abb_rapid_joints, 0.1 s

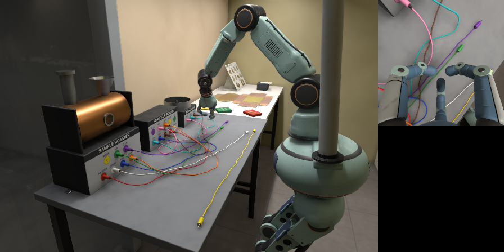R joints 15 32 106 137 -33 9, 469 -232 111, 5 -42 -90, -98 -21 4, 20, tips 0 -18 133, 16 9 132, -16 9 132. Torso joints 287. Base. Camera 4 1033 534, 40 -85 -34, -91 -42 -1
MoveAbsJ [14.9,32.3,106.0,137.0,-32.5,8.9], vmax, fine, tool0;
g_MoveTo 20.1;
Set_thumb [0.0,-17.9,132.7];
Set_index [15.7,9.1,132.3];
Set_middle [-15.6,9.1,132.3];
Set_torso [287.4];
Set_base [0.0,0.0,0.0];

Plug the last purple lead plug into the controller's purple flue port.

MoveAbsJ [18.9,35.9,102.3,133.4,-34.6,6.7], vmax, fine, tool0;
g_MoveTo 19.9;
Set_thumb [0.0,-17.6,132.8];
Set_index [15.2,9.1,132.6];
Set_middle [-15.0,9.0,132.6];
Set_base [-0.1,0.0,0.0];
